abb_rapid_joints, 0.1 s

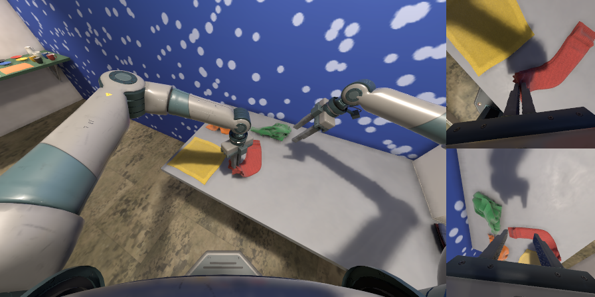R joints 80 63 -81 102 92 -67 -35, 643 -341 201, 25 33 -91, -93 33 -14, 70. L joints 92 7 -110 97 89 -70 -57, 538 -58 96, 0 0 -100, 54 -84 0, 6. Torso joints 732. Base. Head 0 49. Camera 134 -3 674, 66 0 -75, 0 -100 0
T_ROB_R: MoveAbsJ [80.0,63.5,-80.6,102.2,92.0,-67.2,-35.4], vmax, fine, tool0;
T_ROB_R: g_MoveTo 70.1;
T_ROB_L: MoveAbsJ [92.0,6.9,-109.9,96.8,89.5,-70.2,-57.3], vmax, fine, tool0;
T_ROB_L: g_MoveTo 6.5;
Set_torso [731.8];
Set_base [0.0,0.0,0.0];
Set_head [0.0,48.6];

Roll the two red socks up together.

T_ROB_R: MoveAbsJ [80.2,63.5,-80.4,102.2,92.2,-67.5,-35.4], vmax, fine, tool0;
T_ROB_L: MoveAbsJ [94.4,6.4,-108.1,95.8,92.5,-72.0,-57.6], vmax, fine, tool0;
T_ROB_L: g_MoveTo 5.7;
Set_torso [727.8];
Set_base [0.0,0.1,0.0];
